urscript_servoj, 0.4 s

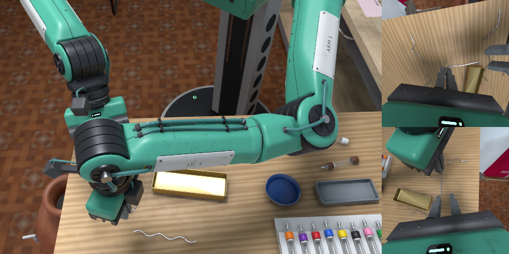R joints 93 10 -99 83 -99 49 22, 667 144 993, 31 47 -82, 83 -56 -1, 22. L joints 69 27 -54 73 62 -107 147, 720 230 971, 0 1 -100, -93 -37 -1, 5. Torso joints 641. Camera 852 488 1592, -47 -36 -80, -62 79 1
servoj([1.6181, 0.1716, -1.7238, 1.4451, -1.7197, 0.8592, 0.3822]) # right
rq_move(205) # right
servoj([1.2014, 0.4738, -0.9426, 1.2669, 1.0883, -1.8755, 2.5658]) # left
rq_move(243) # left
set_torso([0.641])

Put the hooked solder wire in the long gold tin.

servoj([1.6180, 0.0833, -1.7843, 1.4067, -1.8576, 0.8638, 0.6793]) # right
rq_move(213) # right
